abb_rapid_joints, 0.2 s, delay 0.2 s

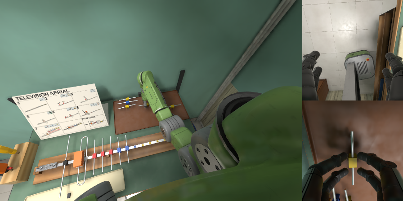R joints 1 3 45 55 133 129 -36, 544 -204 39, 0 0 -100, -98 20 0, 18, tips 19 -17 147, 18 17 147, -18 17 147, -18 -17 147. L joints 100 -30 75 73 75 -165 139, 20 541 134, 0 0 -100, 96 -28 0, 126, tips 18 74 147, 18 -74 147, -18 -74 147, -18 74 147. Torso joints 785. Base. Head -25 55. Camera 97 -29 761, 52 -24 -82, -42 -91 0
T_ROB_R: MoveAbsJ [0.9,2.9,45.1,55.2,133.5,129.5,-36.1], vmax, fine, tool0;
T_ROB_R: g_MoveTo 17.8;
T_ROB_R: Set_thumb [18.8,-16.7,146.7];
T_ROB_R: Set_index [18.4,17.0,146.6];
T_ROB_R: Set_middle [-18.4,17.0,146.6];
T_ROB_R: Set_ring [-18.4,-16.9,146.8];
T_ROB_L: MoveAbsJ [100.2,-29.5,74.8,73.2,75.3,-164.9,138.6], vmax, fine, tool0;
T_ROB_L: g_MoveTo 126.1;
T_ROB_L: Set_thumb [18.4,74.0,146.6];
T_ROB_L: Set_index [18.4,-74.1,146.5];
T_ROB_L: Set_middle [-18.4,-74.1,146.5];
T_ROB_L: Set_ring [-18.4,74.1,146.5];
Set_torso [785.1];
Set_base [0.0,0.0,0.0];
Set_head [-25.0,55.1];

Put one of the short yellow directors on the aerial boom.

T_ROB_R: MoveAbsJ [0.9,3.1,43.6,55.3,134.6,127.8,-34.4], vmax, fine, tool0;
T_ROB_R: Set_thumb [18.8,-16.8,146.7];
T_ROB_R: Set_index [18.4,17.1,146.6];
T_ROB_R: Set_middle [-18.4,16.7,147.0];
T_ROB_R: Set_ring [-18.4,-17.2,146.9];
